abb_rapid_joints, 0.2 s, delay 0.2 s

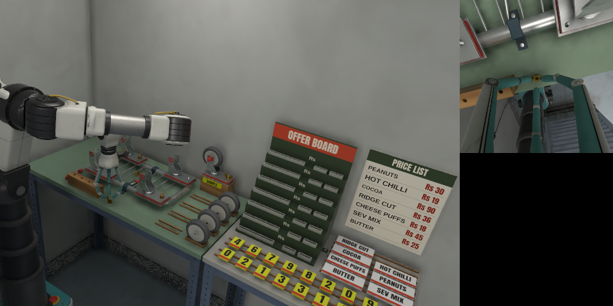R joints 83 44 -111 119 -108 71 34, 347 -122 40, 0 0 -100, -70 -71 0, 25, tips 0 -19 199, 16 10 199, -16 10 200. Torso joints 420. Base. Camera -636 -1120 981, 81 39 -45, 49 -86 13
MoveAbsJ [83.2,44.4,-110.6,119.1,-108.0,70.8,33.6], vmax, fine, tool0;
g_MoveTo 25.3;
Set_thumb [0.0,-19.5,199.3];
Set_index [16.1,9.7,199.2];
Set_middle [-16.3,9.6,199.6];
Set_torso [419.9];
Set_base [0.0,0.0,0.0];

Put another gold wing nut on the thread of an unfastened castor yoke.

MoveAbsJ [81.7,44.1,-111.0,118.2,-110.1,70.0,35.3], vmax, fine, tool0;
g_MoveTo 25.7;
Set_thumb [0.0,-19.1,200.0];
Set_index [16.3,9.7,199.2];
Set_middle [-16.2,9.7,199.6];
Set_base [-0.1,0.0,0.0];
